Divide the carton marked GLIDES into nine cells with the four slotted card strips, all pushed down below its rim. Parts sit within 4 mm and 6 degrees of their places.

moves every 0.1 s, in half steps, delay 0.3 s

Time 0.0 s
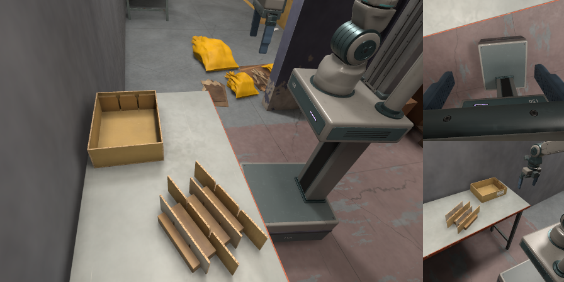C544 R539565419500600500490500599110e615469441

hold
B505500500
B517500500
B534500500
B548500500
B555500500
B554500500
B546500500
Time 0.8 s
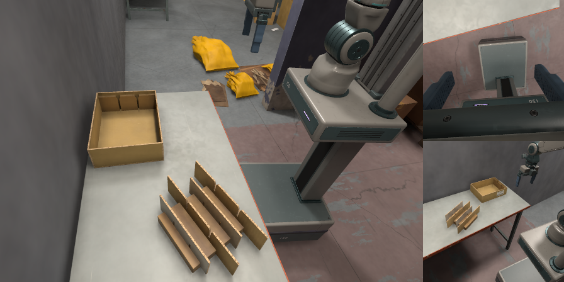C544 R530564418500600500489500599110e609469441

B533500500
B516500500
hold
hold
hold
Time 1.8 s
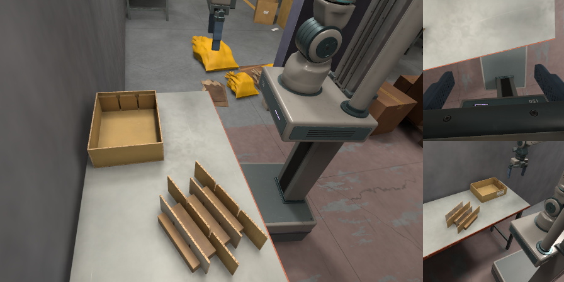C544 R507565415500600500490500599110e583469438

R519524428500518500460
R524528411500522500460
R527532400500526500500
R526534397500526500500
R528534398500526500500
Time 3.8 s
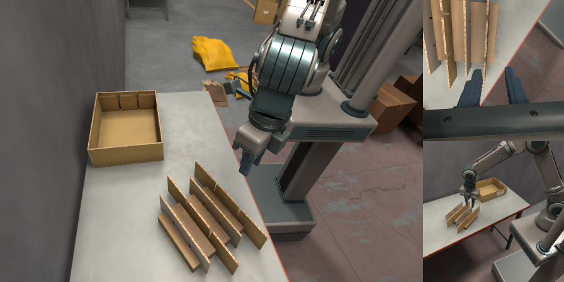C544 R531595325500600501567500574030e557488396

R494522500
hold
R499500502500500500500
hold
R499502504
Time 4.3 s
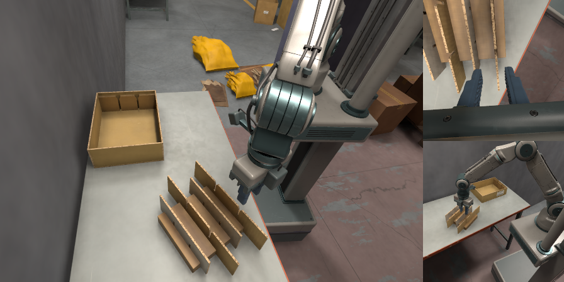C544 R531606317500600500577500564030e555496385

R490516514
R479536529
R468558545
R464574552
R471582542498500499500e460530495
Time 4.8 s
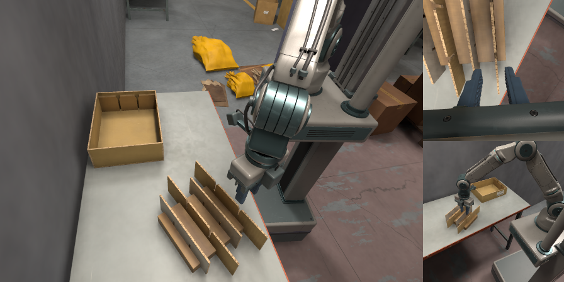C544 R530608319500600500577500564030e554496385

R483580524
R493564510
R499544502
R502520501500500500500
R500506500
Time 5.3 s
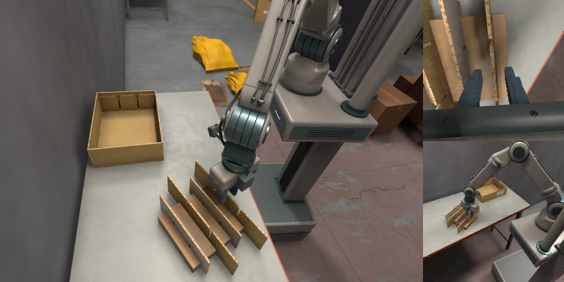C544 R523628328500600499577500564030e546503384

R500500500
R500500500500500500470
hold
hold
hold
hold
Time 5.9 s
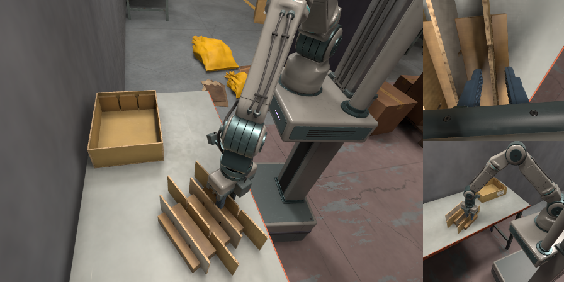C544 R523632328501600500577500564025e545506381

hold
R500476500
R500450500
R499420502
R497402503
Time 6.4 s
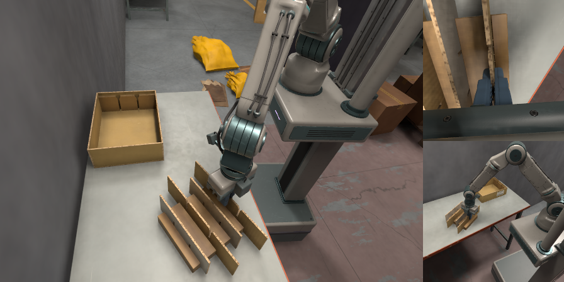C544 R523632328501600500577500564003e545506381

R492392506500504500500
R482394513500506500500
R460410530500510500500
R437428546502512499500e492474550
R421452558502514499500e478486546
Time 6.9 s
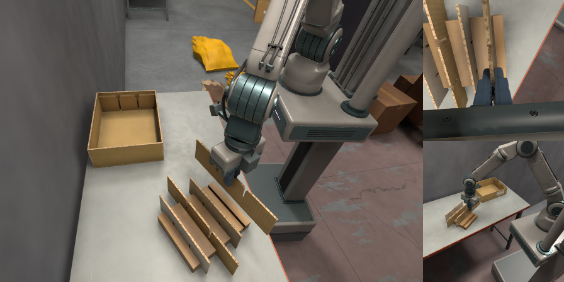C544 R522608329500600499578500563003e550495390

R413474564500512500500
R410488566500512500500
R408496567500512500500
R408500567502512501500
R410500568501512502500
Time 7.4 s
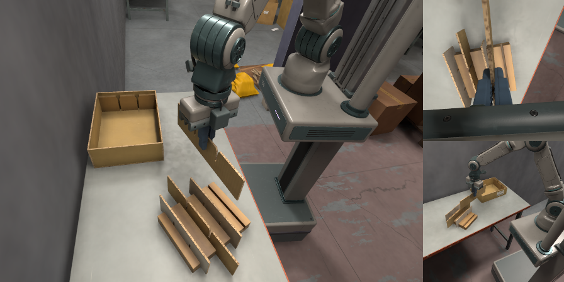C544 R504594343501600499584500554003e548489402

R410500568501512502500
R410500568500512500500
R410500568500512500500
R410500567500512500500
R410500567499512502500
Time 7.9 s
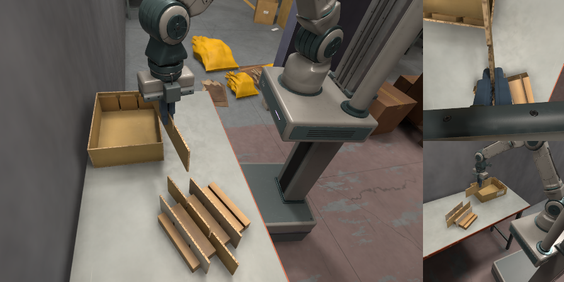C544 R480594360500600500589500545003e539491408

R408502567499512502500
R410502567502512501500
R410502566502512501500
R413506564500512500500
R420510560499512502500
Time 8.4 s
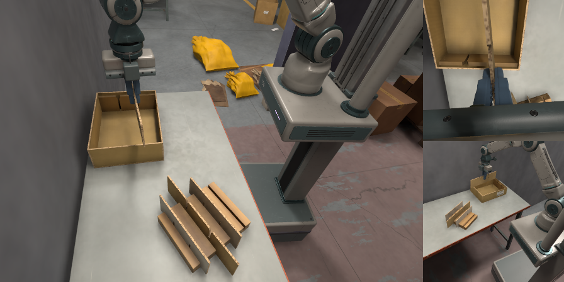C544 R456594377500600500594500535003e528498414

R442516543499510502500
R466518525
R485512510502502501500
hold
hold
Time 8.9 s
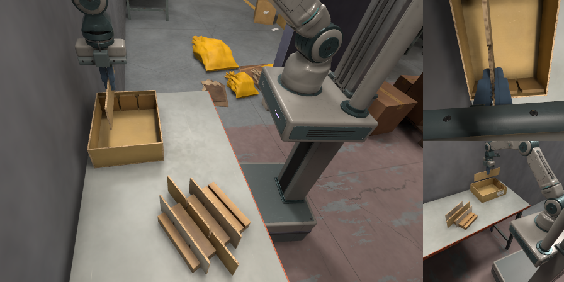C544 R437597391500600500597500526003e516510419

hold
hold
R499518502496500499500
R501538502492500498500
R501554504490500497500
R501558504492500498500e482522520
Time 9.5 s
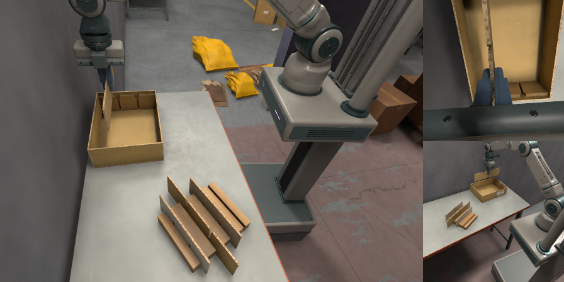C544 R435598392500600501597500525003e515512419

R501550502494500498500
R499538502
R499524504
R500520506
R501524504504500501500
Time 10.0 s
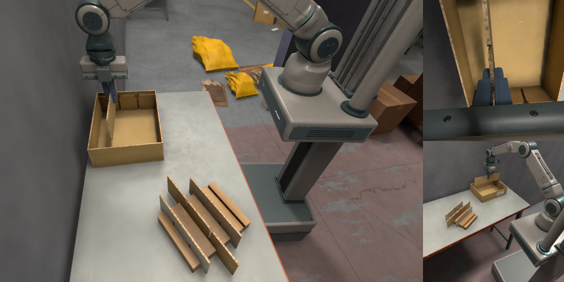C544 R436610393502600494597500525003e511516422

R500530500508500502500
R501540496508500502500
R501548496506500502500
R501554498
R501552498
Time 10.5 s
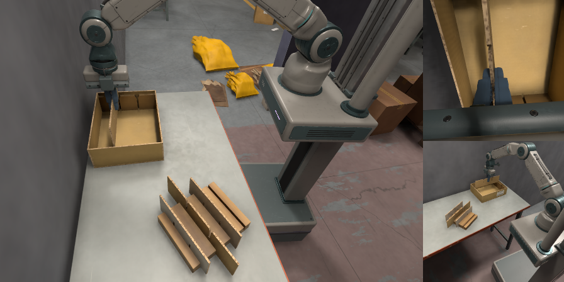C544 R435617394501600497597500525003e509519421

R501544498
R502532501
R500522500
R500514500500500500527
R500508500
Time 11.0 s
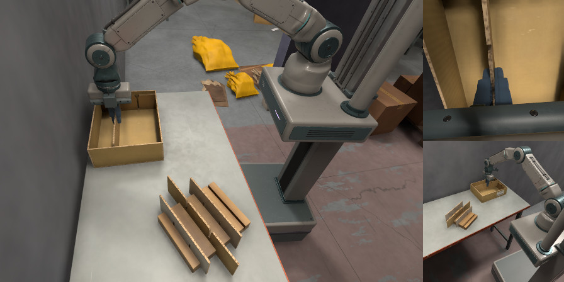C544 R435630393501600499597500525003e507526418

hold
hold
hold
hold
R500476500
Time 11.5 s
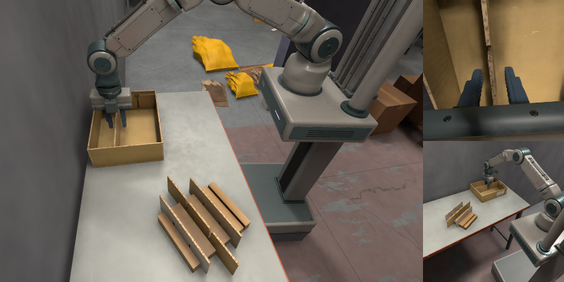C544 R435634393501600499597500525030e506528418

R500448500
R503416497500498500500
R507400492500496500500
R520396475500492500500
R538406455500490500500
R556430435500488500500
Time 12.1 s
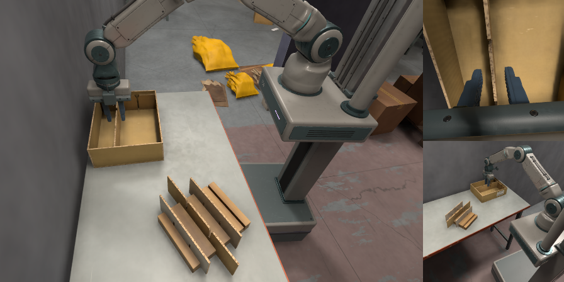C544 R436624393500600499597500525030e508523418

R568454422500488500500
R574478415500488500500e540464470
R575490413500490500500e536472469
R575498413501490498500e533480464
R578498412501488498500e532484461
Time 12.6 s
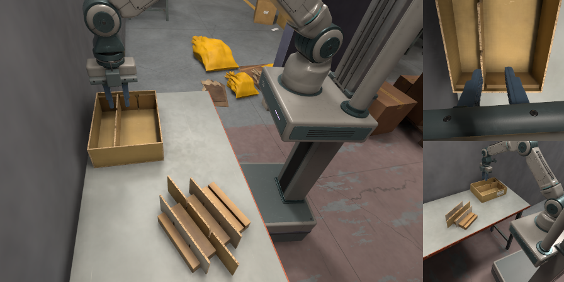C544 R447603380500600499594500534030e519508414

R578500412500488500500e534486462
R578500412500490500500e533490459
R578500412500490500500e533494459
R576500412500488500500
R576500412500488500500
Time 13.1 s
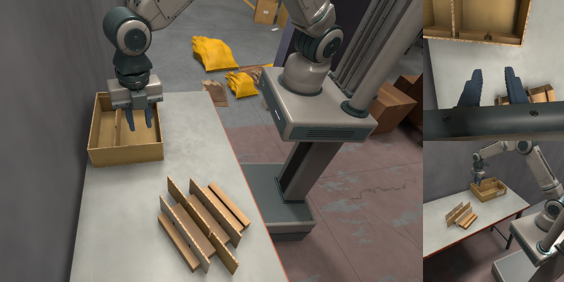C544 R467602357500600500590500543030e528502405

R576500412500490500500
R578500412500490500500
R577500414500490500500
R577500414500488500500
R575502413500488500500
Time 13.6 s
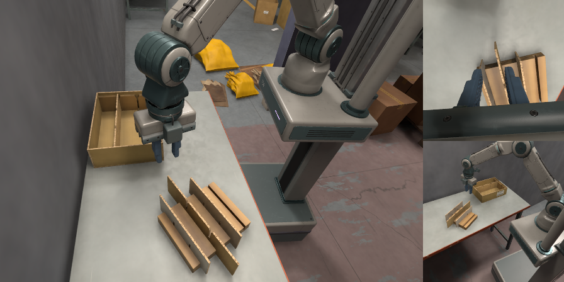C544 R487602334500600500585500552030e537502393

R573506415500488500500
R568510422500490500500
R550516444500492500500
R528516467498494499500
R512512487
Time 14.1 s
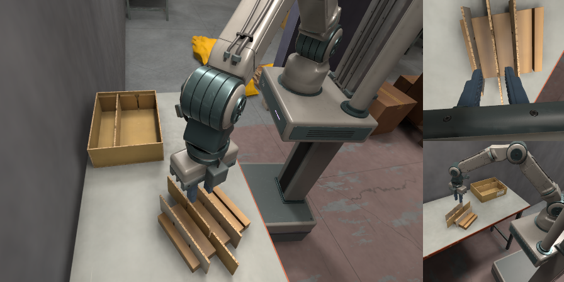C544 R507602312500600500580500561030e545506381

hold
hold
hold
R487518515
R477538531
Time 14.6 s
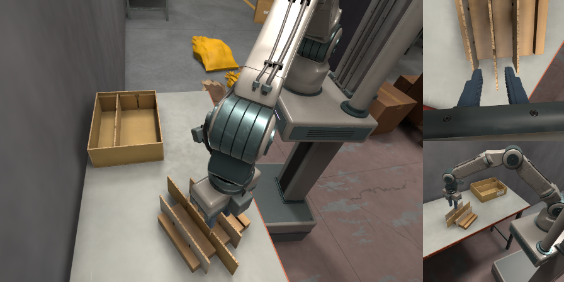C544 R515606303500600500577500564030e548510376

R464562546e467512513
R461574549
R470584539
R483582522
R495566509
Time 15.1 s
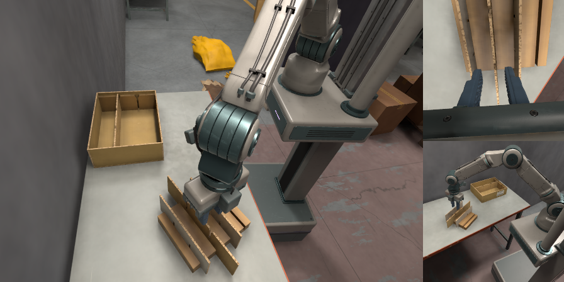C544 R511611307500600500577500564030e544511377

R499544504
R500520500498500499500
R500506500
hold
R500498500500500500470
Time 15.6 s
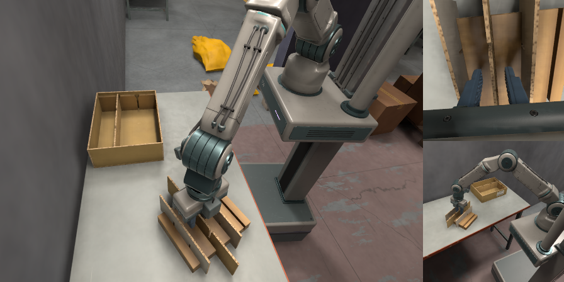C544 R506631314500600500577500564030e539519376

hold
R500500500
hold
hold
hold
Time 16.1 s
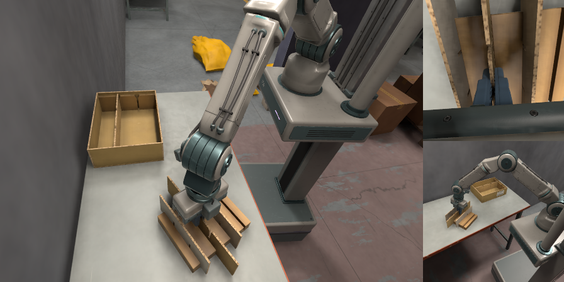C544 R506632314501600499577500564004e538519376

R500476500
R500450500
R500418500
R499400504
R493388510500504500500
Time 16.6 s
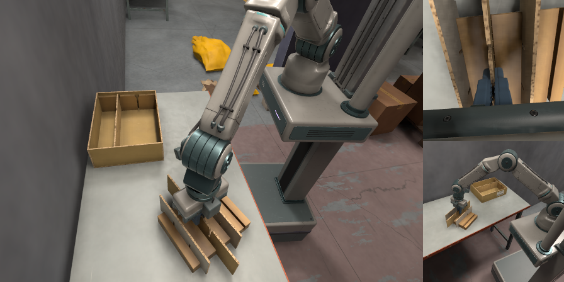C544 R506629314501600499577500564003e538518376

R486390521502508501500e511448541
R471406544502512499500e503452549
R456428566501512498500
R444452586500514500500
R440470593500514500500
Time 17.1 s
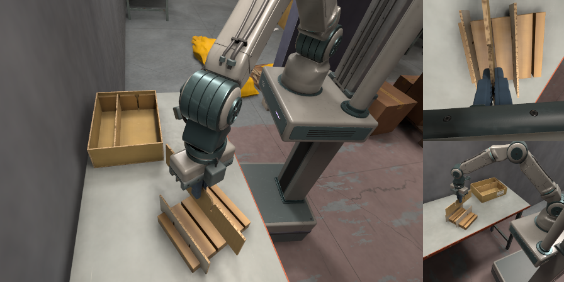C544 R504602317500600499579500561003e543505384

R437488596502514501500
R436496598502514501500
R438500599500514500500
R437498596500512500500
R437500596502512501500
